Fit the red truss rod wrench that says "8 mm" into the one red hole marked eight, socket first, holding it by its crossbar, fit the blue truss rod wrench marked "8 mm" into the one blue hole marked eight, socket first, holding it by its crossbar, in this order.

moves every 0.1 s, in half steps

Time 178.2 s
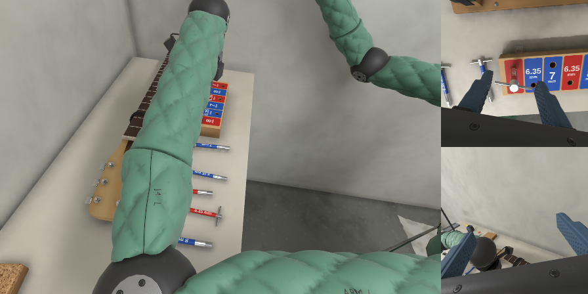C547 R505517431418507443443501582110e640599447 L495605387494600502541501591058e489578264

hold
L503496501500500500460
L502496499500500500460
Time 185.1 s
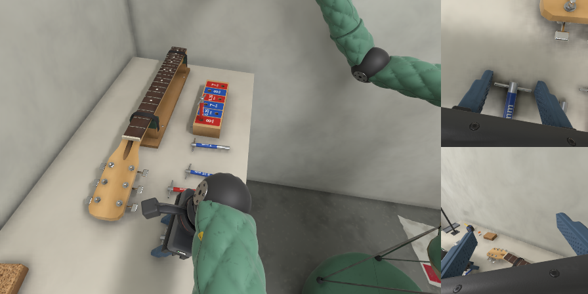C547 R505517431418507443443501582110e640600447 L479630303447585507512500599058e526568175

hold
L502496499500500500497
hold
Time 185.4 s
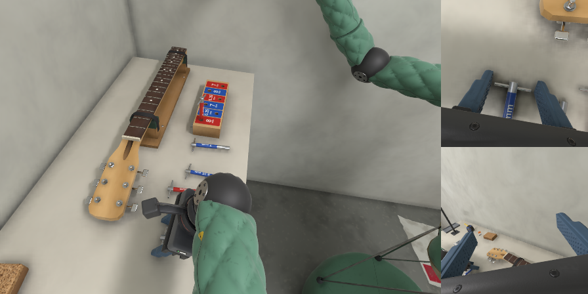C547 R505517431418507444443501582110e640600447 L479630303447585507512500599058e526568175

hold
L503496501500500500497
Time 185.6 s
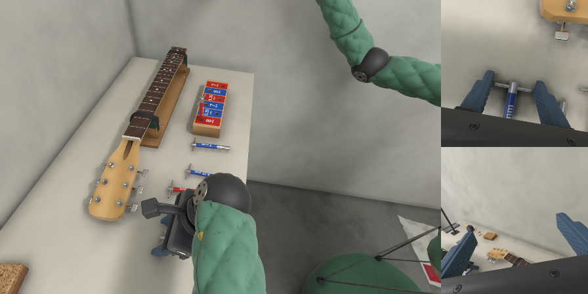C547 R505517431418507444443501582110e640600447 L479630303447585507512500599055e526568175

hold
L503496501500500500497
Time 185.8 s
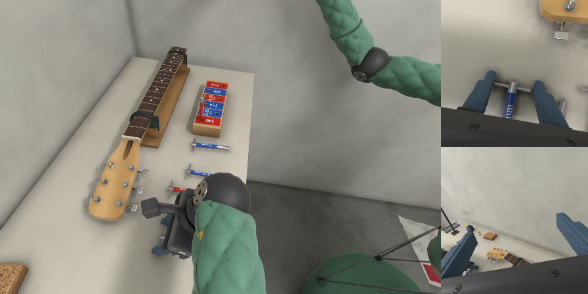C547 R505517431418507443443501582110e640600447 L479630303447585507512500599052e526568175

hold
L502496499500500500497
hold
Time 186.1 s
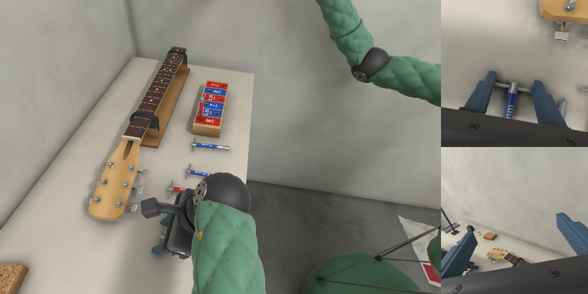C547 R505517431418507443443501582110e640600447 L479630303448585507512500599050e526568175

hold
L503494501
L504486500
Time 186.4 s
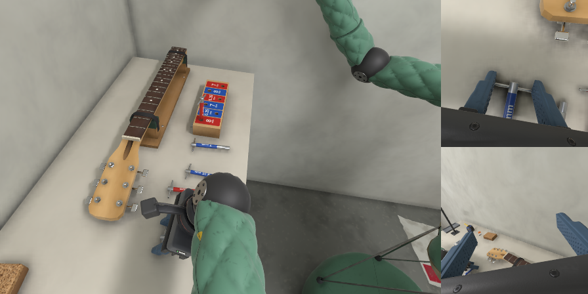C547 R505517431418507443443501582110e640600447 L479630303448585507512500599050e526568175

L506474499499500498500
L513454499499500494500
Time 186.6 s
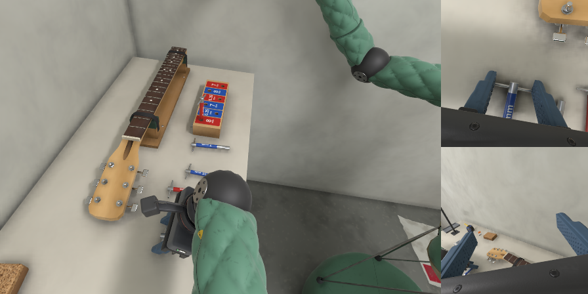C547 R505517431418507443443501582110e640600447 L479628303448585506512500599050e526568175

L522438498499498491500
L531432498498500489500
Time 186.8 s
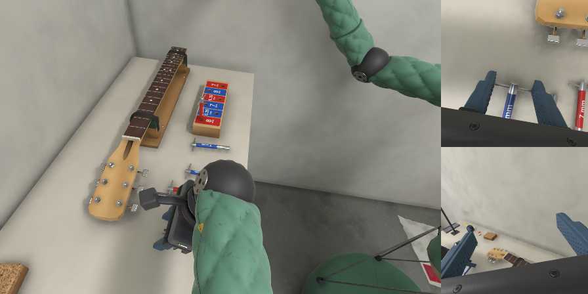C547 R505517431418507443443501582110e640600447 L481621302451587506512500599050e526567174

L539438495498500489500e497506502
L541450494499500491500e498506501
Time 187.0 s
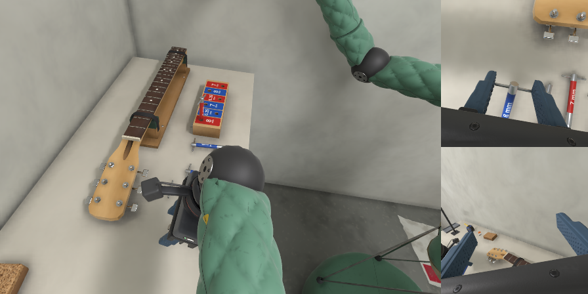C547 R505517431418507443443501582110e640600447 L485615302454589505512500599050e527568174

L537462496500500493500e496506505
L524478497500500496500
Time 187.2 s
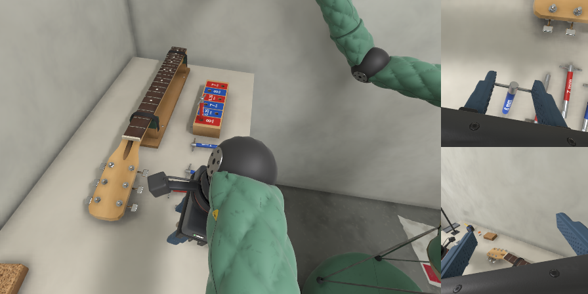C547 R505517431418507443443501582110e640600447 L489611301457590506512500599050e527568173

hold
hold
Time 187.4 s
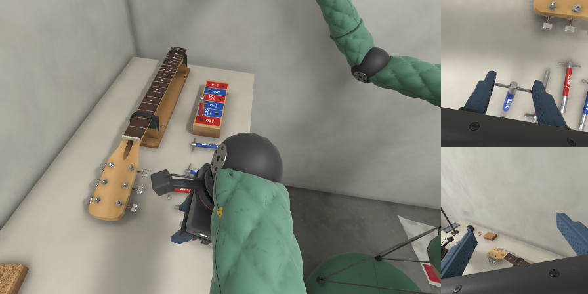C547 R505517431418507443443501582110e640600447 L490610301458590505512500599050e527568173

L503496501
L503496501500500500490
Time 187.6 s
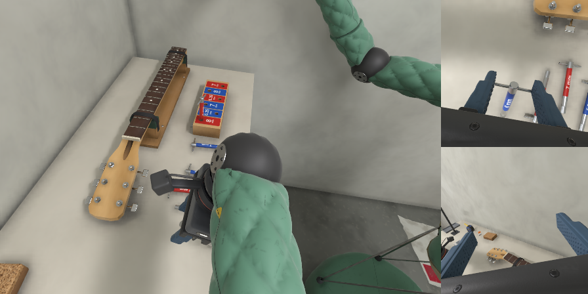C547 R505517431418507443443501582110e640600447 L490610301458590505512500599050e527568173

hold
L503492501
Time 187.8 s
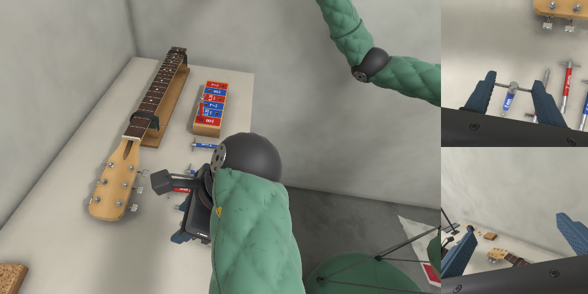C547 R505517431418507443443501582110e640600447 L490610301458590505512500599050e527568173

L503474501
L503456505
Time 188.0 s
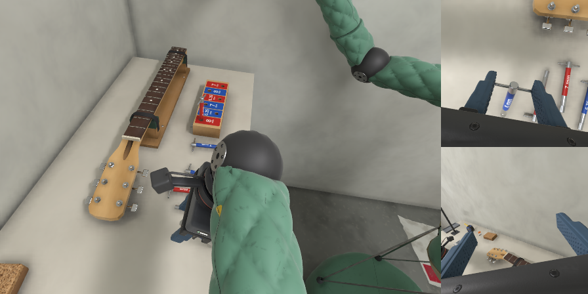C547 R505517431418507443443501582110e640600447 L490608301458590505512500599049e527568174

L511450533501504506500
L516452565504508511500
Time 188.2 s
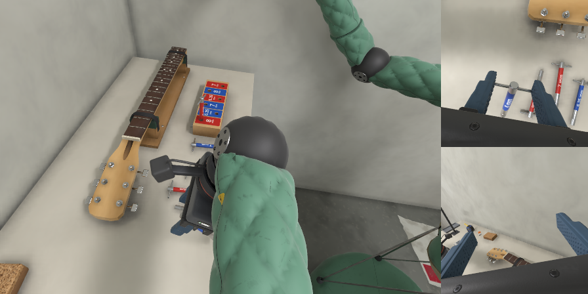C547 R505516430418507444443501582110e640600447 L491603304456590506514500599049e524569176

L519462586506510515500
R503498501 L522468599508512516500
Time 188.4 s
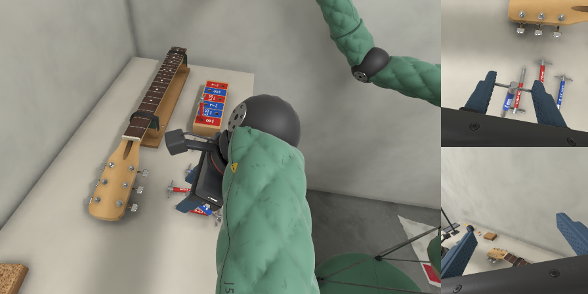C547 R505517431418507443443501582110e640600447 L493599314452587510517498598049e518570184

L523472601506514517500
L522472599506514517500
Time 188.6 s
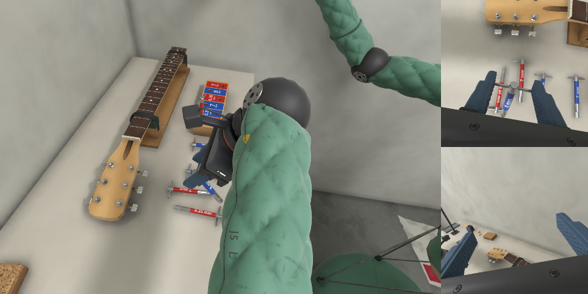C547 R505517431418507443443501582110e640600447 L495596325447584514522497597049e511571193

R505494497 L524472602508514516500
L520474600508512516500e446512600
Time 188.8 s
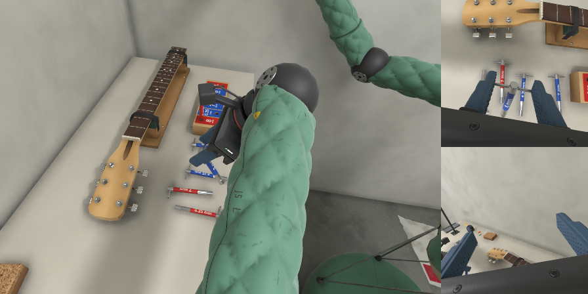C547 R505517431418507443443501582110e640600447 L497594336443580519527496596049e505573204

L517476602507512519500e449508602
L515480603507514519500
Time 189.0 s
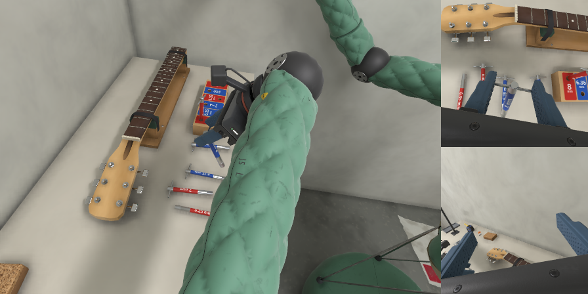C547 R505517431418507444443501582110e640600447 L499592347438575524532496595049e500574215

L512484605509514518500
L508486607509514518500
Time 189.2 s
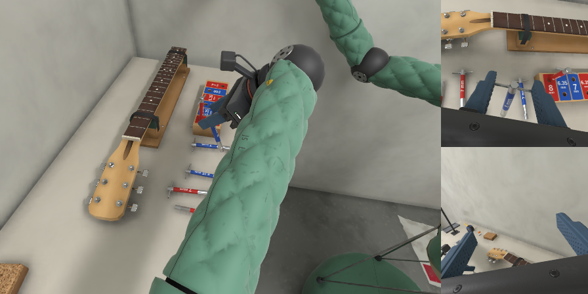C547 R505517431418507443443501582110e640600447 L500590358435570529537495593049e496575226

L505488606507514519500
L503492606507514519500
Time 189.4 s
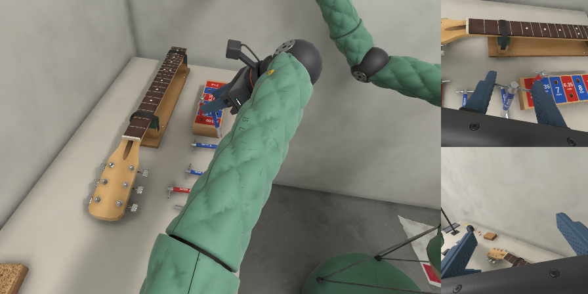C547 R505517431418507443443501582110e640600447 L500589370432565534542496591049e493577236

L501496607509514518500
L497498604509514518500
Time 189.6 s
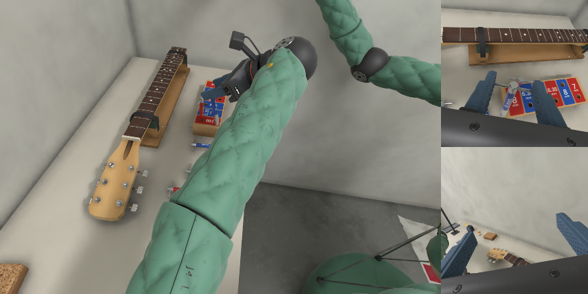C547 R505517431418507443443501582110e640600447 L500589382430559540547496588049e491578246

L494500604507514519500e490514581
L493500605507514519500
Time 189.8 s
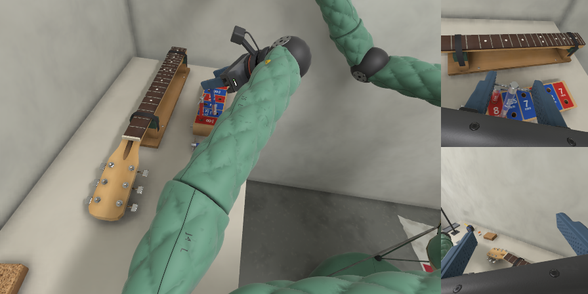C547 R505517431418507443443501582110e640600447 L500590393428553545551497586049e490580255

L493500602508514516500
L496502591506512515500
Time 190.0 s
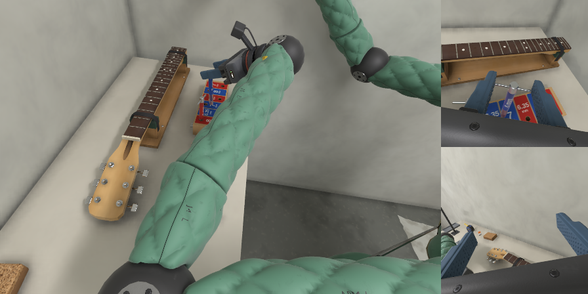C547 R505517431418507443443501582110e640600447 L499590405427548550556498583049e489581263

L496500572505510513500
L498498548503506510500
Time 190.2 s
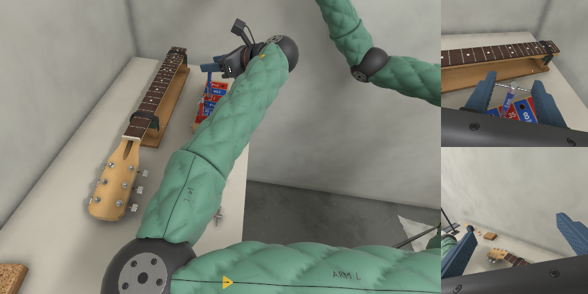C547 R505517431418507443443501582110e640599447 L498591413427543553559500581049e490582269

L500496523503504505500
hold
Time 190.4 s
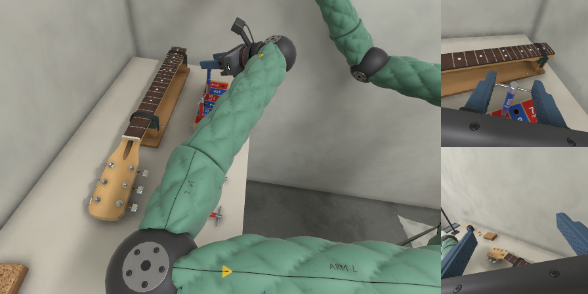C547 R505517431418507443443501582110e640599447 L498591416427541555560500580049e490583272

hold
L502496499
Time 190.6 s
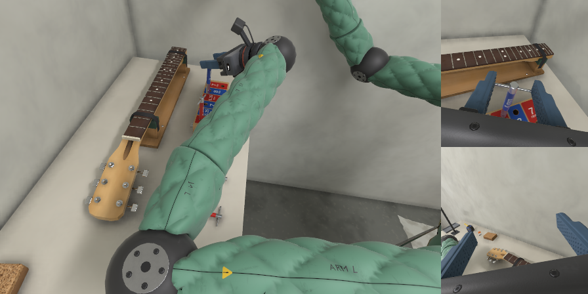C547 R505517430418507444443501582110e640599447 L498591416427541555560500580049e490583271

hold
hold
hold
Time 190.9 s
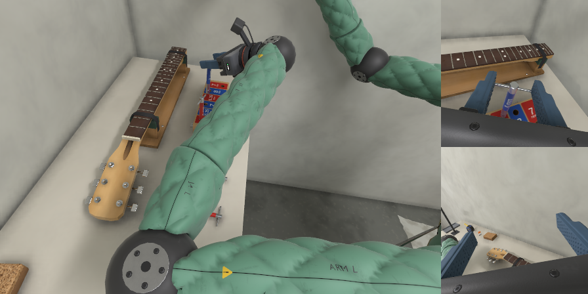C547 R505517431418507444443501582110e640599447 L498591417427541555560500580049e490583271

hold
L503496510
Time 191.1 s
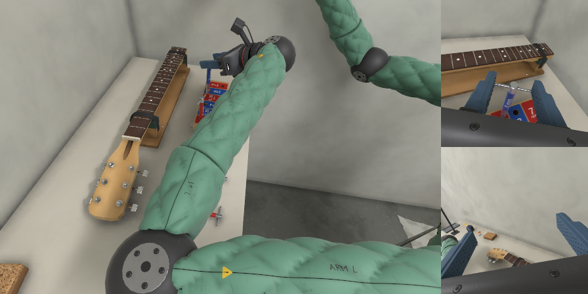C547 R505517431418507444443501582110e640599447 L498591417427541555560500580049e490583271

L505498520
L506500529497500499500
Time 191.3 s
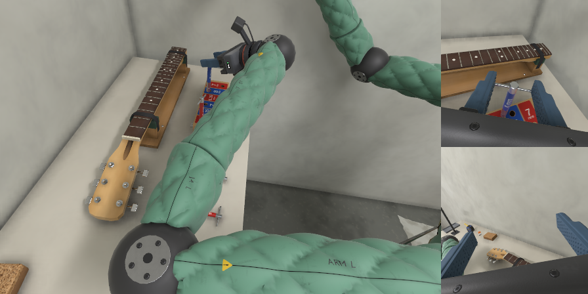C547 R505517431418507443443501582110e640599447 L498591419427541555560500580049e490583274

L507502531
R504496500 L506500526
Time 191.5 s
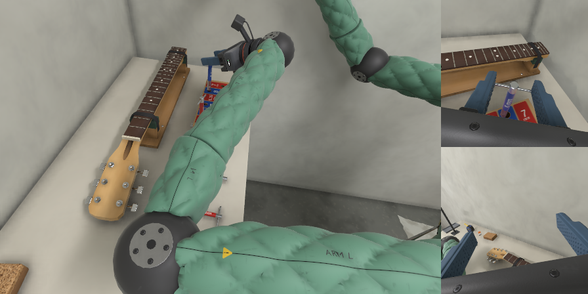C547 R505517431418507443443501582110e640599447 L499592423428542554560501580049e490583277

L505500520
L503502510
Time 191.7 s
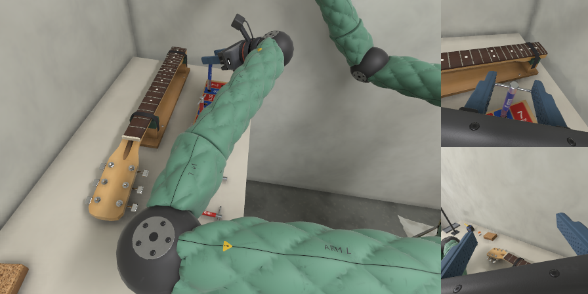C547 R505517431418507443443501582110e640599447 L499592425427542554560501580049e490584280

L504506502
L504506500
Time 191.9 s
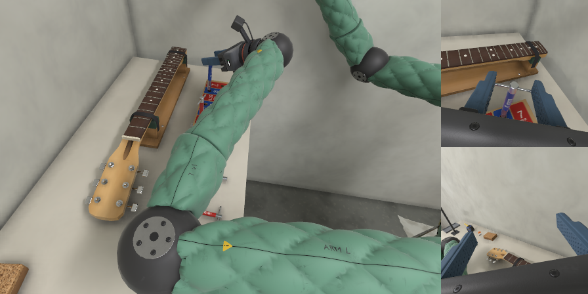C547 R505517431418507443443501582110e640599447 L499593425427542554560500580049e490584280

L504506500
L504504500
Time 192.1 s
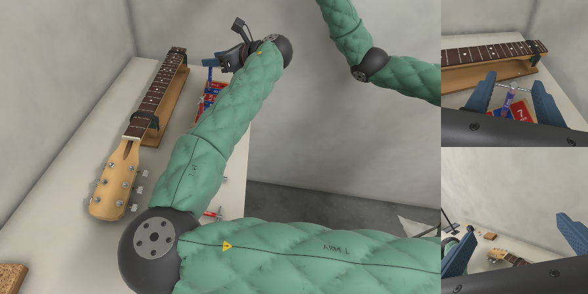C547 R505517431418507444443501582110e640599447 L499594425427542554560500580049e490585280

hold
L502500499
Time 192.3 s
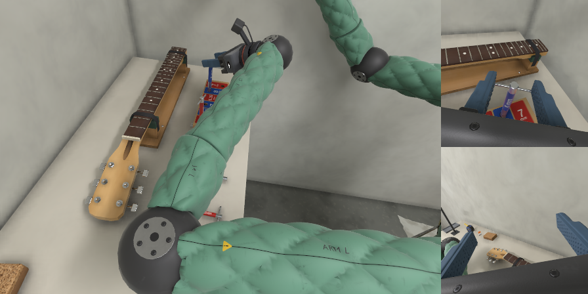C547 R505517431418507444443501582110e640599447 L499594425428542554560500580049e490585280

L502502499
hold
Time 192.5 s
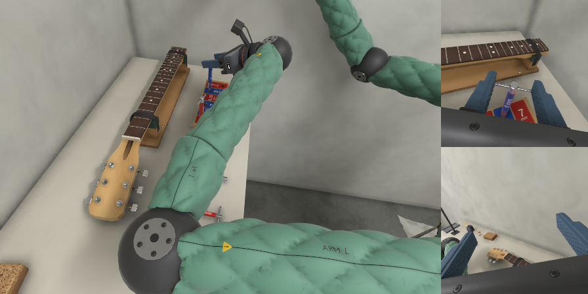C547 R505517431418507443443501582110e640599447 L499595425428542555560500580049e490585280

L504496500500500500500
hold
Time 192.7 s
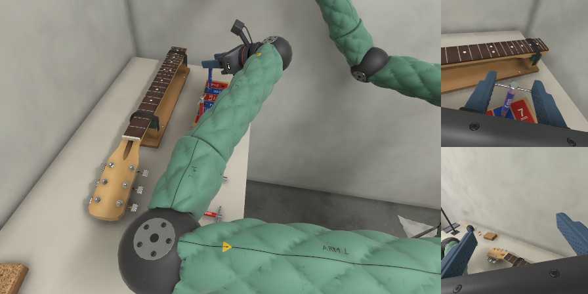C547 R505517431418507443443501582110e640599447 L499595425428542554560500580049e490585280

hold
L502508499
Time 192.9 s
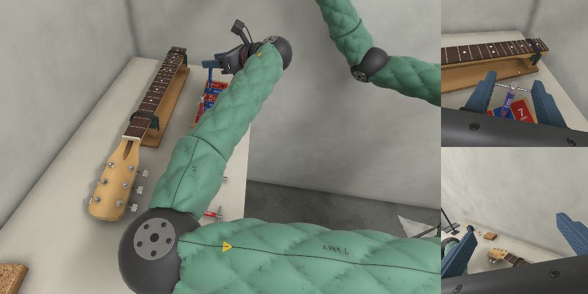C547 R505517431418507443443501582110e640599447 L499595425428542555560500580049e490585280

L502520499
L503524501
